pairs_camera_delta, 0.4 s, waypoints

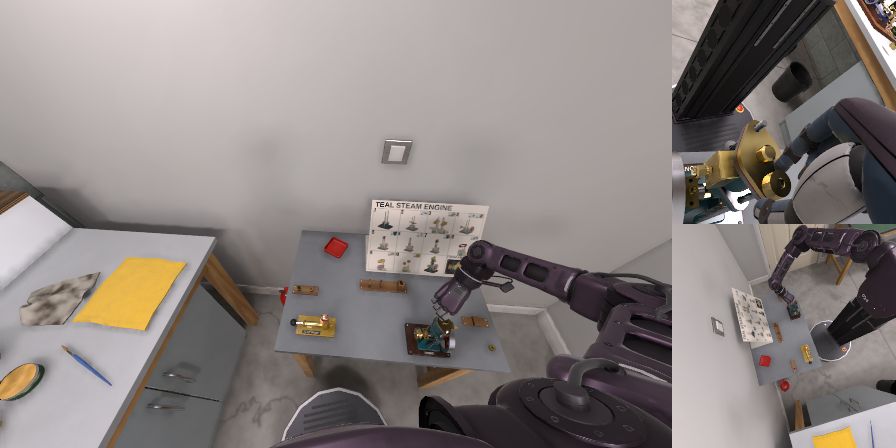R 306 250 630, 0 66 75, -73 51 -45, 13, tips 12 21 104, 13 57 105, 6 36 62, -8 33 55, -18 33 50. Base. Camera 828, 0 -66 -75

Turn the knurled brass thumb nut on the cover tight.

position x=+0 y=+0 z=+0 rotation rx=+0.1 ry=+0.2 rz=+0.1 grip=-9 thumb thumb_x=+0 thumb_y=+7 thumb_z=+0 index index_x=+0 index_y=-6 index_z=+0 middle middle_x=+0 middle_y=+0 middle_z=+0 ring ring_x=+0 ring_y=+0 ring_z=-1 little little_x=+0 little_y=+0 little_z=-1 | base forward=+0 left=+0 turn_left=+0.0
